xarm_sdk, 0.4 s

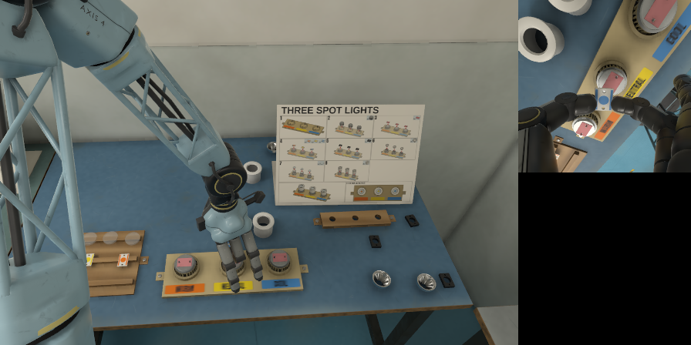R 479 -172 88, 0 0 -100, -91 -42 0, 17, tips 0 -22 158, 30 101 173, 0 18 160, -30 100 173. Base. Camera -16 -194 873, 69 -7 -72, -8 -100 2
arm.set_servo_cartesian([479.4, -172.3, 87.7, 179.9, -0.1, -64.9])
arm.set_gripper_position(97)
arm.move_thumb(0.0, -22.3, 157.7)
arm.move_index(30.3, 100.9, 173.4)
arm.move_middle(0.0, 18.3, 159.9)
arm.move_ring(-30.3, 100.3, 173.4)
base.move(0.0, 0.0, 0.0)

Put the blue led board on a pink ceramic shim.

arm.set_servo_cartesian([468.5, -279.3, 83.0, 180.0, -0.3, -86.6])
arm.set_gripper_position(14)
arm.move_thumb(0.0, -20.0, 156.6)
arm.move_index(30.3, 100.6, 173.6)
arm.move_middle(0.0, 14.1, 157.5)
arm.move_ring(-30.3, 100.0, 173.4)
